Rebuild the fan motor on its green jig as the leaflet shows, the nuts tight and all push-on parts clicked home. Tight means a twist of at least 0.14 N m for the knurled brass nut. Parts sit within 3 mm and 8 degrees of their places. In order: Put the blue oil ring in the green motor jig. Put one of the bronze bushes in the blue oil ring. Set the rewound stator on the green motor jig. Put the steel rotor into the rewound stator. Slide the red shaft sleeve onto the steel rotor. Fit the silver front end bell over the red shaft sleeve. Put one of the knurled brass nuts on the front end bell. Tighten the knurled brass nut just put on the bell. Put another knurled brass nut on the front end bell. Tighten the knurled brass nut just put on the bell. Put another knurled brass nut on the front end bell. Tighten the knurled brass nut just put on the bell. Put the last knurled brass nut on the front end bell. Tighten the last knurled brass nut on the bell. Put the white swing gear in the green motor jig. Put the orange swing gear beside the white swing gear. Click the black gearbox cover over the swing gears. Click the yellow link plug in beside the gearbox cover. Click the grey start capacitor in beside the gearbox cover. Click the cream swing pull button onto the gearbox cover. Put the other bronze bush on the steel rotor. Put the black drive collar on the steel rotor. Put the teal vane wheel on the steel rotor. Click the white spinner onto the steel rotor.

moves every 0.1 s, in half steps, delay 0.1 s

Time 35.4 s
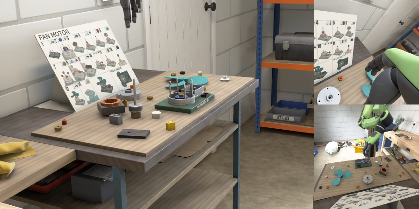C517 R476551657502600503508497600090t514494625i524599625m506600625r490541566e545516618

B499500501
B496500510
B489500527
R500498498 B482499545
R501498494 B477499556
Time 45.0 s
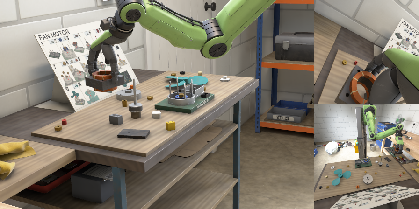C517 R463576565500600503429498570070t515505625i524590626m507590625r490542556e538556586

R500496498500500500500 B475499539
B485499523
R498498500 B495499506
R498498500 B500499493
B501499482
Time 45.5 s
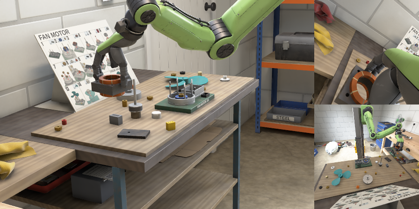C517 R468577555500600503422498563070t515505625i524590626m507590625r490542556e542556582

B501499473
R504492503 B500499463
B500499454
R502494502 B500499446
B500499439
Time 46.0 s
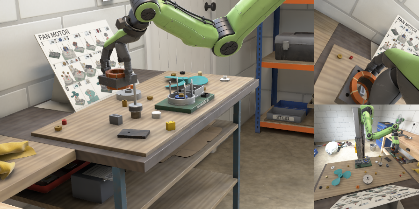C517 R472577579500600503432498574070t515505625i524590626m507590625r490542556e549556595

R502494500500500500500 B500499433
B500499427
B500499423
B500499419
B499499418
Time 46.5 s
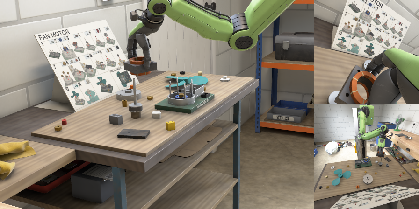C517 R487577617501600503452498588070t515505625i524590626m507590625r490542556e563556612

B499499417
B499499416
R504494499 B500499418
B500499421
B499499426
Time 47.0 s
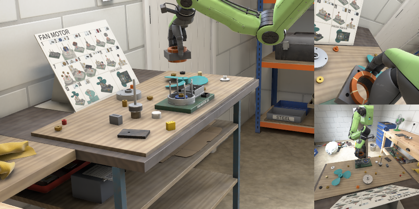C517 R519577659502600502480498598070t515505625i524590626m507590625r490542556e589556631

R500494498 B499499431
B499499436
B500499443
R498494498 B499499452
B499499461
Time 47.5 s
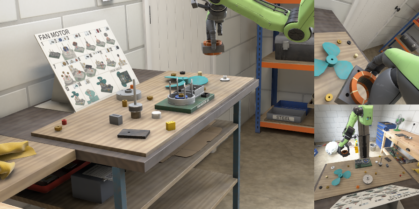C517 R553577685503600502506498600070t515505625i524590626m507590625r490542556e617556641

R499494496 B499499470
B500499479
B500499490
R498494498
hold
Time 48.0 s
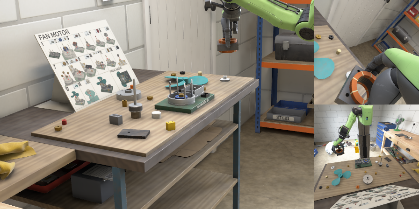C517 R563577690503600502512498599070t515505625i524590626m507590625r490542556e624556642

R499494496
hold
hold
hold
R485496479500486500500 B500500500
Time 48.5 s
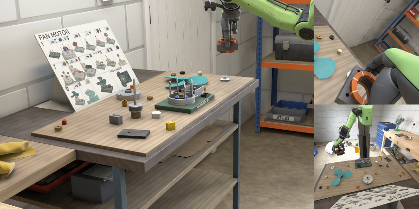C517 R562577689502600501512498599070t515505625i524590626m507590625r490542556e624556642

R470498461500472500500
R461500450500466502500
R459500449500466502500
R459502449498466502500
R457502449498466500500
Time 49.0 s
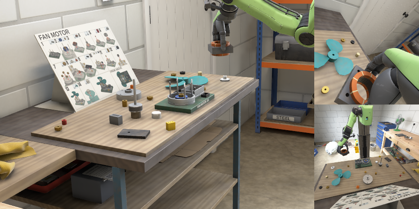C517 R553578678501600501483499599070t515505625i524590626m507590625r490542556e622561636

R455502449498466500500
R456500447500466502500
R454502444500466502500
R454502442500466502500
R452502442500466500500
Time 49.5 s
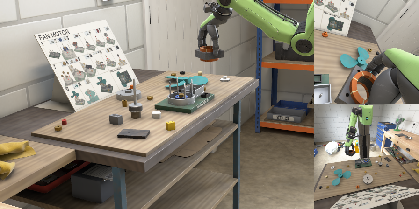C517 R541580665501600501454500589070t515505625i524590626m507590625r490542556e616566627

R451502440500466500500
R451502438500466500500
R449502437500466500500
R447502435500466500500
R447502435500466500500
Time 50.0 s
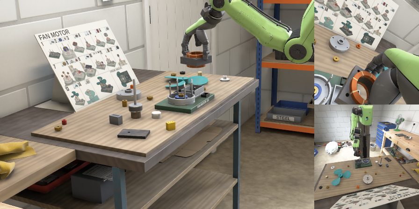C517 R528582649501600500428500569070t515505625i524590626m507590625r490542556e607570615

R449504437500468500500
R452506442500472502500
R464512456500480502500
R480516471500486500500
R492510485
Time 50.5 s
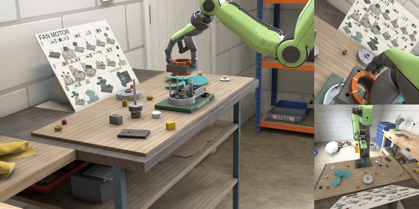C517 R518585637501600501414501551070t515505625i524590626m507590625r490542556e601571606

hold
R500496498
hold
R500498498500500500500
R500506498
R500516498
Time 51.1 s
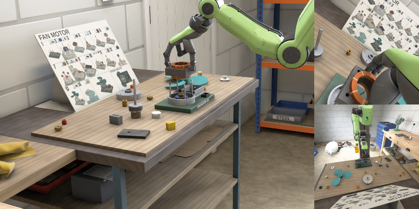C517 R517587637501600500414501551070t515505625i524590626m507590625r490542556e601571605

R500516498
R498510498
R498502498
R500498498
hold
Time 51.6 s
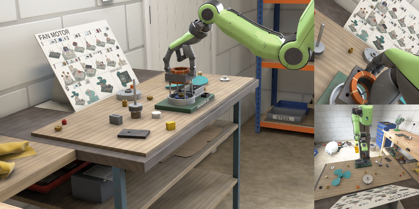C517 R517591637501600500414501550070t515505625i524590626m507590625r490542556e602572604

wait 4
R501492496
hold
R500494498
hold
hold
R502496498502496500500
R502496498504496499500
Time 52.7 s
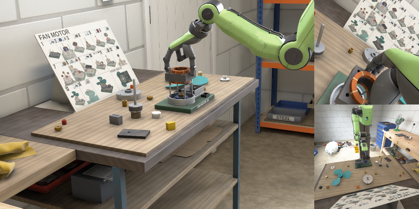C517 R517591636501600500414501550070t515505625i524590626m507590625r490542556e602572604

R500498498
R500500498
R500502498500500500500
R500502498
R500500498
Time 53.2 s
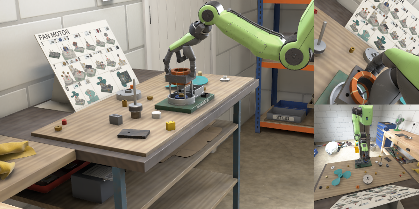C517 R517592636501600501413501549070t515505625i524590626m507590625r490542556e602572604

R502500498
R502502498
hold
R500498500
hold
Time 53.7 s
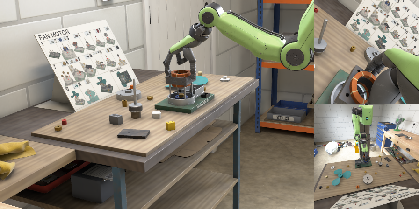C517 R517593636501600501413501549070t515505625i524590626m507590625r490542556e603572604

hold
hold
R500500498
R500508498
R502520498
R500526498t503536494i498481499m500482498r500501500
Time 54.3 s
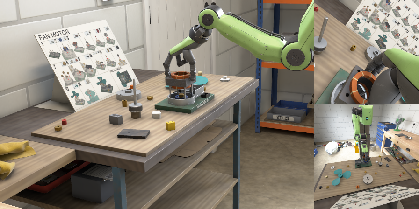C517 R517596637501600501413501548070t515505625i524590626m507590625r490542556e604573604

R500530498
R500528498500500502500
R502522498
R502514498
R500508498
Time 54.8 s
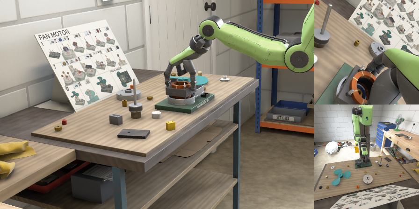C517 R517604637501600501413500548070t516505625i523590626m507590626r490543556e606574602

R500504498
hold
R500500498t501528497i499485500m500486499
Rt500509500i500495500m500495500
Rt500499500i500501500m500501500
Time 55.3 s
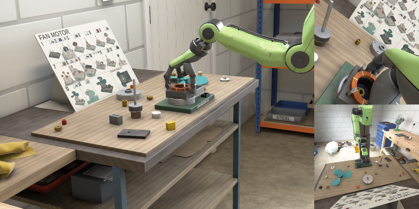C517 R517605636501600501412500548070t516505625i523590626m507590626r490543556e606574602

Rt500498500i500502500m500502500
Rt500497500i500503500m500503500
Rt500497500i500504500m500504500
Rt500493500i500506500m500506500r500498504
Rt499495500i500503500m500503500r500497506
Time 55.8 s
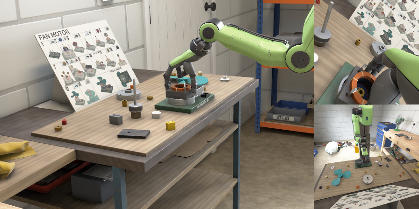C517 R517605636500600501412500548080t516500625i523595626m507595626r490543556e606574602

Rr500498507
Rr500499506
Rr500500502
Rr500500503
Rr500500503
R498496500r500500504
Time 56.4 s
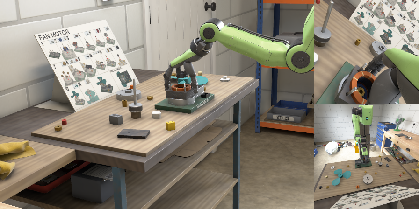C517 R517605636500600501413500548086t515496625i523597626m507597626r490540564e606574602

R498472500
R498442500500502498500
R500428500r500500499
R500432500500502500500
R500458500
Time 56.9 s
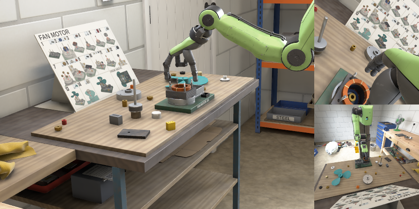C517 R517592636501600501413500549086t515496625i523597626m507597626r490540567e603572604

R500484500
hold
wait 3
R498500500
hold
hold
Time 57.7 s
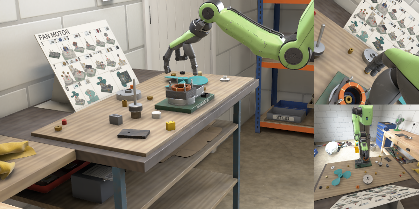C517 R517590637501600501413500550086t515496625i523597626m507597626r490540566e602572605

hold
Ri500501500m499499499
Rt500498500i498503500m499484497
Rt500495499i495506499m498462484
Rt500493499i493506499m500452461
Rt500494498i494505498m501466455
Rm501486472
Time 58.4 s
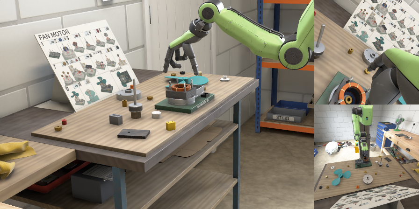C517 R517590636501600501413500550071t515489623i517604624m506546589r490540566e602572605

Rt500499500
Rt502499500m500499495
Rt501500500
Rt499500500
R491494495500498500500t499513501i500492500
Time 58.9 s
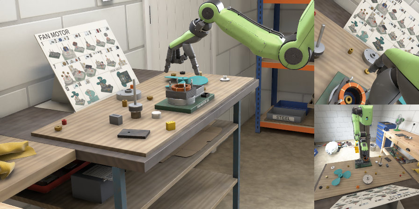C517 R517590636501600501413500550070t516488623i515602625m506543575r490540566e602572605

R476482484500492500500t499517501i500488500
R456472471500484500500i500488500
R438472458500478500500t500512500i500488500
R424472452500476500500t500514500i500487500
R421472449498476500500t500514500i500487500
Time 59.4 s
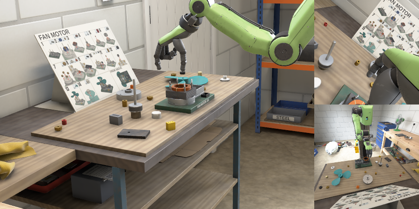C517 R507585630501600501408500538042t515508624i515585625m506543575r490540566e593568602

R421472447500476500500t500512500i500488500
R423474448500476502500t500509500i500488500
R430476453500480502500t500508500i500495500
R439478460500484502500t500502500i500495500
R450482468500488500500t500503500
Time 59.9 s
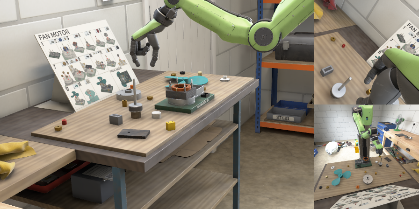C517 R485577617501600500402501517016t515525624i515569625m506543575r490540566e574555595

R462486474500492500500i500497499m500500499
R476490482500494502500t501512497i501488497m500500497r500500498
R489496490500498502500t500503499i500497499m500500499r500500499
Rt501508498i501492498m500500499r500500498
Rt500495502i499506502m500500502r500500501
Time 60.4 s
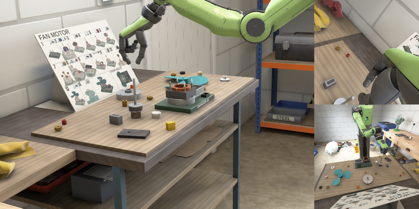C517 R479575613500600500401500513005t515532623i516561624m506543573r490540565e570550594

hold
R500512500
R500530500
R500548502
R500554502500502500500
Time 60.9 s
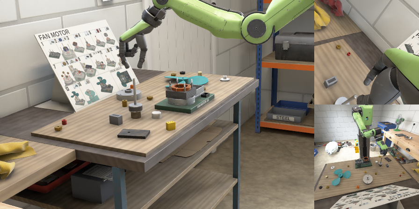C517 R479581613500600500401500513012t515527625i515566626m506543574r490540566e571552594

R500552502
R500544500
R500534500
R500522500
R500514500
